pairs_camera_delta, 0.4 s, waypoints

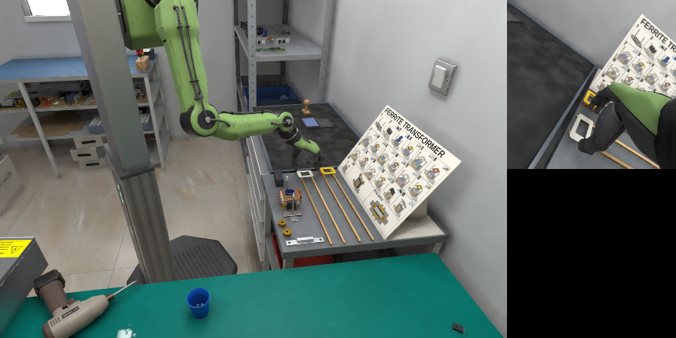R 194 -11 1167, 3 83 55, 99 -9 9, 62, tips 15 9 124, 24 87 126, 6 85 125, -10 40 66. Base. Camera 1519, -1 -84 -54

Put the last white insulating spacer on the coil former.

position x=+0 y=+9 z=+6 rotation rx=+0.5 ry=+0.4 rz=+0.3 grip=-2 thumb thumb_x=+0 thumb_y=+1 thumb_z=+0 index index_x=+0 index_y=-2 index_z=+0 middle middle_x=+0 middle_y=-1 middle_z=+0 ring ring_x=-1 ring_y=+0 ring_z=+0 | base forward=+0 left=+0 turn_left=+0.0
